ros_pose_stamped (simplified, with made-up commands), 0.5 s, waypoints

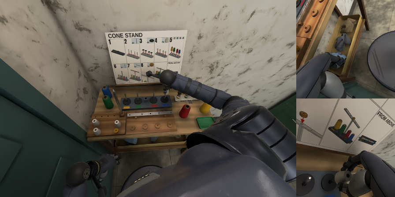R 458 -402 124, 0 0 -100, 53 -85 -1, 23, tips 15 27 124, 23 66 125, 6 66 126, -10 42 56, -22 42 51. L 267 97 -22, -13 25 -96, -34 90 28, 96, tips 15 12 123, 21 -106 124, 4 -106 125, -13 -107 122, -28 -104 102. Base. Head -33 52. Camera 113 -40 661, 52 -33 -79, -54 -84 0
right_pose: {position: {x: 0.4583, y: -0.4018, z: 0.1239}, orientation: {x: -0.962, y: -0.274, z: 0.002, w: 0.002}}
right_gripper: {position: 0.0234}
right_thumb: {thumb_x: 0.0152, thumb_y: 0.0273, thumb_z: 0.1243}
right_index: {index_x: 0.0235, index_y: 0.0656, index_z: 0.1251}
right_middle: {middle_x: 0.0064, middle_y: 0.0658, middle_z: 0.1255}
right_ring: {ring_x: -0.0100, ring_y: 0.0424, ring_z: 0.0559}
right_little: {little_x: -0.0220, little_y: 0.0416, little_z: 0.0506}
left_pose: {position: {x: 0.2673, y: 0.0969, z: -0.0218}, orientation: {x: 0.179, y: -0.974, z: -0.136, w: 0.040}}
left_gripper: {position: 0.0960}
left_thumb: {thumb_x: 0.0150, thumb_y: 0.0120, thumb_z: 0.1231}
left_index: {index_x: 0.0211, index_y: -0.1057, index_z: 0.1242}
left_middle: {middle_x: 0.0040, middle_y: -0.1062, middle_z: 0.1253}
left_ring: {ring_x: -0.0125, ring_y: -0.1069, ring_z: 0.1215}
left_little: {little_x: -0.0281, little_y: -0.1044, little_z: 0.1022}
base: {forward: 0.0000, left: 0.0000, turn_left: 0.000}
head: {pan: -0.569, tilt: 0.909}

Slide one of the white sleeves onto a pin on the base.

right_pose: {position: {x: 0.4587, y: -0.4021, z: 0.0625}, orientation: {x: -0.962, y: -0.273, z: 0.002, w: 0.002}}
right_gripper: {position: 0.0085}
right_thumb: {thumb_x: 0.0155, thumb_y: 0.0395, thumb_z: 0.1213}
right_index: {index_x: 0.0227, index_y: 0.0602, index_z: 0.1237}
right_middle: {middle_x: 0.0062, middle_y: 0.0589, middle_z: 0.1229}
right_ring: {ring_x: -0.0105, ring_y: 0.0419, ring_z: 0.0566}
right_little: {little_x: -0.0214, little_y: 0.0418, little_z: 0.0514}
left_pose: {position: {x: 0.2674, y: 0.0970, z: -0.0216}, orientation: {x: 0.179, y: -0.974, z: -0.136, w: 0.040}}
head: {pan: -0.566, tilt: 0.910}
